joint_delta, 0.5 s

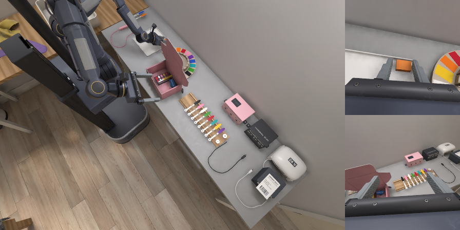R joints 99 -28 -16 127 67 77 67, 155 -491 428, 81 -37 -45, -43 -90 -3, 110. L joints -7 82 16 88 27 -50 139, 618 -34 26, 81 -13 -57, -9 -99 10, 45. Torso joints 571. Base. Camera -30 -807 1063, 24 25 -94, 73 -68 0

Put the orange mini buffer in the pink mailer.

R500499500499500500501500 L459509472474559494452485
